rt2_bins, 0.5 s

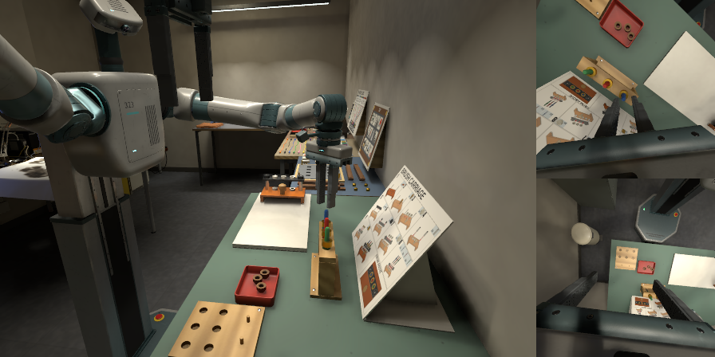R 463 -349 512, 0 0 -100, 0 100 0, 128. L 691 -28 205, -1 1 -100, -74 68 1, 28. Base. Camera 698 -831 528, -20 93 -30, 98 20 -3

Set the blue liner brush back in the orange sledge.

0 128 128 128 128 128 128 0 128 129 128 128 128 128 198 128 128 128
